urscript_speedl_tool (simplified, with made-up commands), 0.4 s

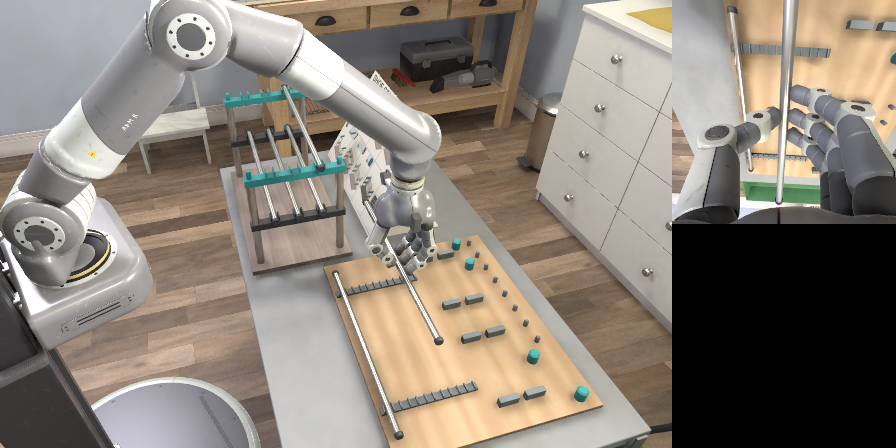R 115 736 766, -3 100 -1, 96 3 27, 6, tips 0 -15 174, 30 15 177, 0 15 177, -30 15 177. Base. Camera 900, -1 64 76, 100 1 0

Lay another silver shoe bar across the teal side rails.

speedl(in_tool([0.183, 0.065, -0.148, -0.07, 0.00, 0.00]), a=5)
rq_move(255)
set_thumb([0.000, 0.000, 0.000])
set_index([0.000, 0.000, 0.000])
set_middle([0.000, 0.000, 0.000])
set_ring([0.000, 0.000, 0.000])
set_base([0.000, 0.000, 0.000])
